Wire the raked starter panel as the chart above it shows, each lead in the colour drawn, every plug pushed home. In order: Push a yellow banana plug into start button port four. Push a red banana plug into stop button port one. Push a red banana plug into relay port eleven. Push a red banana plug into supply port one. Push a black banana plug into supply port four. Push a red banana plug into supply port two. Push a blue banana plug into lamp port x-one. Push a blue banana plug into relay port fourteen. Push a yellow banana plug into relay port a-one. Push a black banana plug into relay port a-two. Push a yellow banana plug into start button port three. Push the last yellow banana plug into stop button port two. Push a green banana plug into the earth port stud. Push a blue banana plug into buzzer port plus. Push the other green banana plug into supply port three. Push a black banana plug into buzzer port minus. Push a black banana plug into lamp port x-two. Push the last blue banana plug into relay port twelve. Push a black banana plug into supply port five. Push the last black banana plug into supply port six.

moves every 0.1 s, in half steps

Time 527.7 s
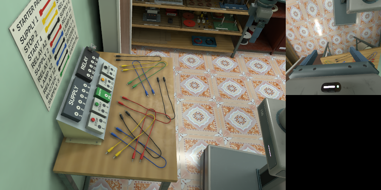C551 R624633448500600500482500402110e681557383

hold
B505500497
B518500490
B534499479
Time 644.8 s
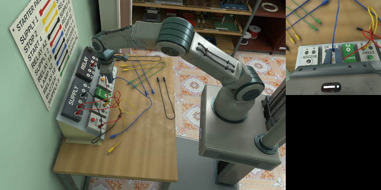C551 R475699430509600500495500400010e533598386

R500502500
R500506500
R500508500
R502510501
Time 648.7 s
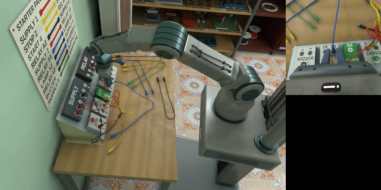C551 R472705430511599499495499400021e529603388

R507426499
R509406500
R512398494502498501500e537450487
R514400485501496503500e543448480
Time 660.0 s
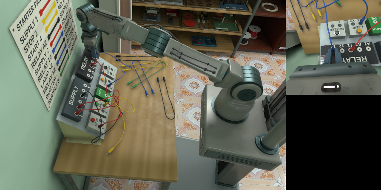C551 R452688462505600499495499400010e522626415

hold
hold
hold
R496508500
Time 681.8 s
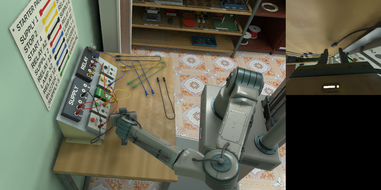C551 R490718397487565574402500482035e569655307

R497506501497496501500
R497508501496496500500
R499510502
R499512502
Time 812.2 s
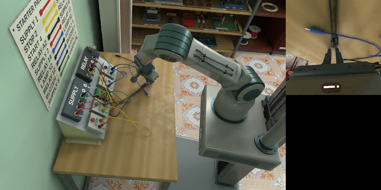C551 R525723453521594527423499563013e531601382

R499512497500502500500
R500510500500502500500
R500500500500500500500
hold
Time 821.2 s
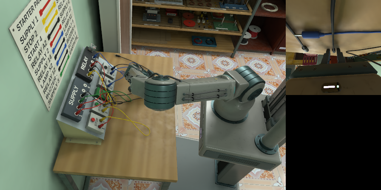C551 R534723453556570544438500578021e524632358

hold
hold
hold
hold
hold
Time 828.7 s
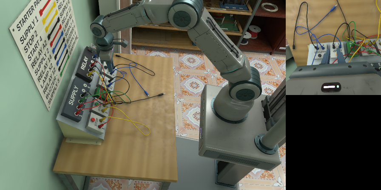C551 R475684438512599500497500400021e543588409

R522442500499462506500
R527478500497444510500
R533496500496438513500
R536500499495438515500
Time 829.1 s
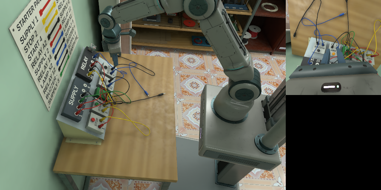C551 R481676438504600501533500406021e553579410

R539500497492438516500
R540500495488438516500
R545500495485440517500
R545502493481440517500
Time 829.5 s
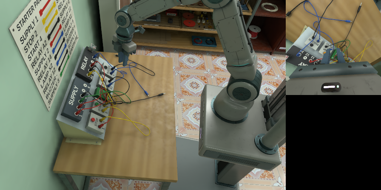C551 R490676437492599492571500430021e565572415

R546506491479440516500
R548512492476440513500e528498538
R548522492472442511500
R549532490472442509500
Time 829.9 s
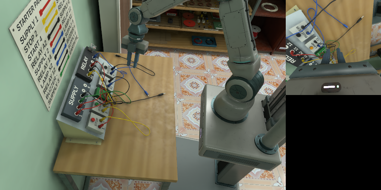C551 R500678435490595470595500467021e572571424

R551544491471442506500
R549552490468442502500
R546562491467442500500
R545572495466444497500
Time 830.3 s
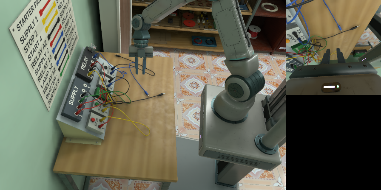C551 R511689433506585448599500510021e569581439

R543582494466446493500
R537588496469448490500
R529584496477458489500
R519574498484470492500
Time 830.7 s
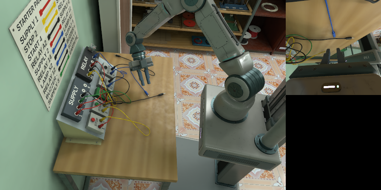C551 R519707432533570437589500546021e558601453

R512558499491482496500
R504542500497492496500
R502522501
R500506500
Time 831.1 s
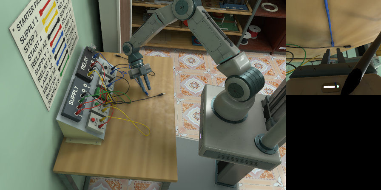C551 R520717432540567437585500553021e553611455

hold
hold
hold
R496504503
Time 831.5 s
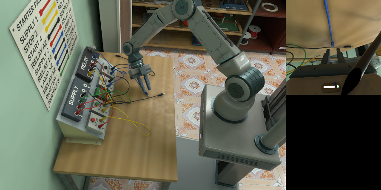C551 R520717432540567437585500553021e553610455

R494508504499502502500
R494510504
R499510502
R500510500
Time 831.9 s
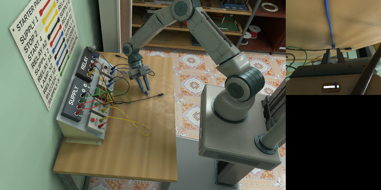C551 R519719433539567436585500552021e553612456

R500510500
R500512500
R500512500
R500512500
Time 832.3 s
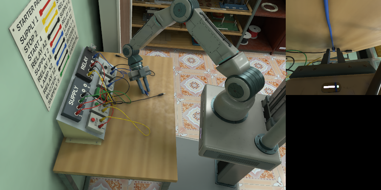C551 R519721433539567436585500552021e552614457

R500510500
R500510500
R500500500
hold
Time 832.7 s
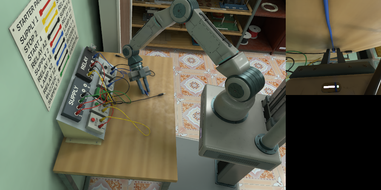C551 R519722433539567436585500552021e552615457

hold
hold
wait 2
R500500500500500500479
hold
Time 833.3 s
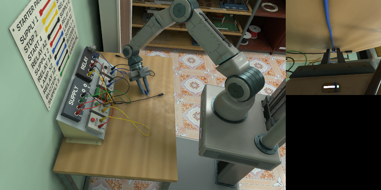C551 R519722433539567436585500552021e552615457

hold
hold
hold
hold
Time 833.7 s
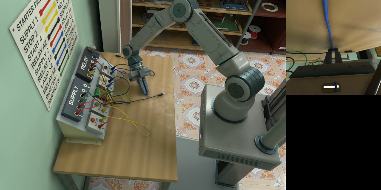C551 R519722433539567436585500552010e552615457

R500474504505508503500
R497446510511516505500
R497426516520532509500
R492420521528546511500
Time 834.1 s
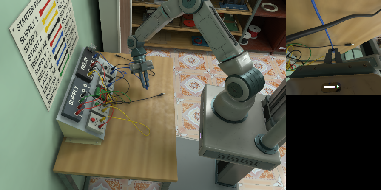C551 R519710436524575439593500536009e558603455

R487424523531554510500
R480432519529558505500
R473440516526560501500
R470444517524560500500
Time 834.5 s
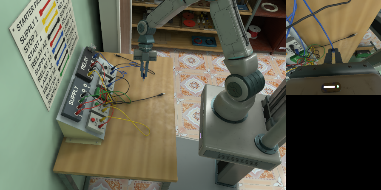C551 R514696440497588452600500493009e571583444

R472444517523560498500
R469444518522558495500
R469446518522560491500
R467448518521560488500
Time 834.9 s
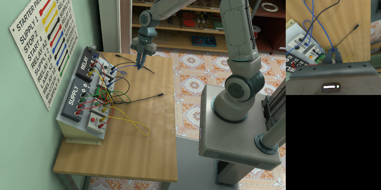C551 R507684443485595472587500450009e575572429

R456454519519560487500
R441460521518560486500
R432464521515562483500
R429466519513562482500
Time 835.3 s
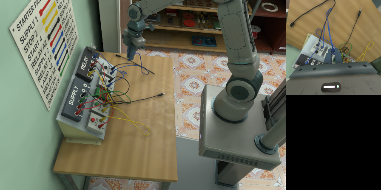C551 R495675448488599491556499417009e570571419

R427468518511562481500
R425470517509560480500
R416480518507556481500
R407494518505552485500
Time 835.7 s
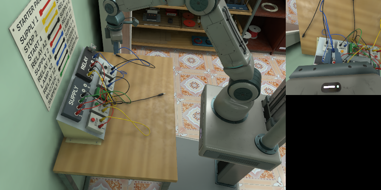C551 R477670451501600500517500401009e554579415

R401512517502542487500
R403526513501532489500
R422544509501520494500
R445552505
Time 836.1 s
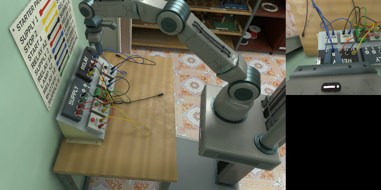C551 R459677454508600500496500400009e535601419

R465546503499502502500
R477536502
R488520503
hold
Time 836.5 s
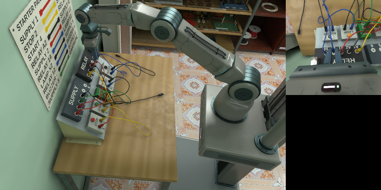C551 R455683454508600499495500400009e530610420

hold
hold
hold
hold
